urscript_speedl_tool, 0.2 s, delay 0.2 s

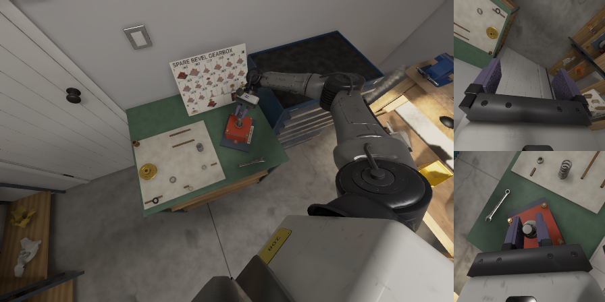R 66 617 440, -37 66 -65, -86 0 50, 24. L -510 194 -105, 0 100 0, -71 0 -71, 94. Base. Head -45 68. Camera 1627, 0 93 37, 100 0 0

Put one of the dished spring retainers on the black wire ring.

speedl(in_tool([-0.016, 0.000, 0.013, 0.00, 0.00, 0.00]), a=5) # right
rq_move(212) # right
speedl(in_tool([0.000, 0.000, 0.000, 0.00, 0.00, 0.00]), a=5) # left
rq_move(0) # left
set_base([0.000, 0.000, 0.00])
set_head([0.00, 0.00])
